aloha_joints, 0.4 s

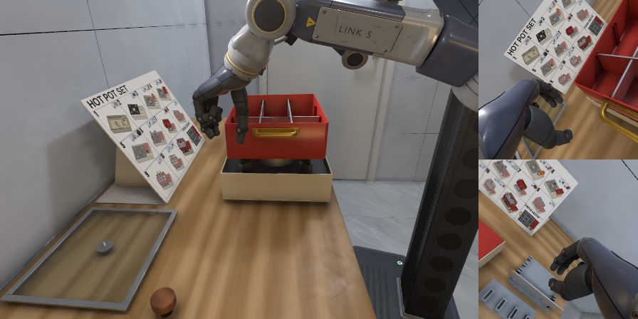R joints 36 35 -50 99 30 -83 1, 527 -145 232, 0 0 -100, 92 40 0, 12, tips 15 34 124, 23 60 126, 6 60 126, -10 40 66, -22 39 60. L joints 104 50 -83 102 66 -69 -25, 402 415 207, 0 0 -100, -97 26 0, 50, tips 15 -14 125, 24 -79 126, 6 -79 125, -10 -40 66, -21 -39 59. Torso joints 708. Base. Camera 176 883 399, 36 -83 -43, -93 -37 -5
[1.816, 0.872, -1.442, 1.783, 1.160, -1.209, -0.439, 0.52, 0.015, -0.014, 0.125, 0.024, -0.079, 0.126, 0.006, -0.079, 0.125, -0.010, -0.040, 0.066, -0.021, -0.039, 0.059, 0.632, 0.612, -0.873, 1.735, 0.520, -1.446, 0.018, 0.12, 0.015, 0.034, 0.124, 0.023, 0.060, 0.126, 0.006, 0.060, 0.126, -0.010, 0.040, 0.066, -0.022, 0.039, 0.060, 0.708, 0.000, 0.000, 0.000]

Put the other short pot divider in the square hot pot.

[1.816, 0.872, -1.442, 1.783, 1.160, -1.209, -0.439, 0.52, 0.015, -0.014, 0.125, 0.024, -0.079, 0.126, 0.006, -0.079, 0.125, -0.010, -0.040, 0.065, -0.021, -0.039, 0.059, 0.698, 0.469, -0.880, 1.581, 0.388, -1.224, -0.023, 0.13, 0.015, 0.034, 0.124, 0.023, 0.060, 0.126, 0.006, 0.060, 0.126, -0.010, 0.040, 0.067, -0.021, 0.039, 0.060, 0.708, 0.000, 0.000, 0.000]
